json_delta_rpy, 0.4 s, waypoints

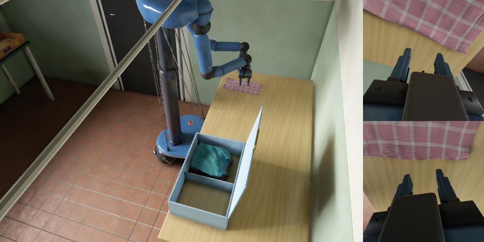R 441 -186 94, 1 0 -100, 89 -45 1, 48. L 509 -23 94, 1 0 -100, -89 45 -1, 48. Base. Camera -509 -1739 1469, 18 69 -70, 95 -32 -7

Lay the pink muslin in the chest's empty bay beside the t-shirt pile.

{"right": {"position": {"x": -20.9, "y": 13.0, "z": -5.5}, "rotation": {"roll": 0.2, "pitch": 0.3, "yaw": -11.8}, "grip": 0.55}, "left": {"position": {"x": 8.5, "y": -26.3, "z": -6.4}, "rotation": {"roll": 0.3, "pitch": 0.5, "yaw": -11.8}, "grip": 0.56}, "base": {"forward": 0.0, "left": 0.2, "turn_left": 0.0}}
